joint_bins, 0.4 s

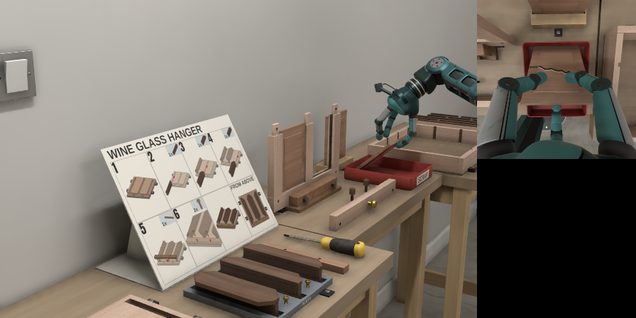R joints -39 3 104 49 -82 93, 326 331 130, 18 34 -92, 55 -81 -19, 47, tips 0 -27 153, 22 13 153, -36 21 152. Torso joints 811. Base. Camera -1587 498 574, 95 14 -26, 15 -99 -1

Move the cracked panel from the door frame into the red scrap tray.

131 122 120 129 129 118 119 128 121 128 134 132 128 121 132 127 128 128 128 128
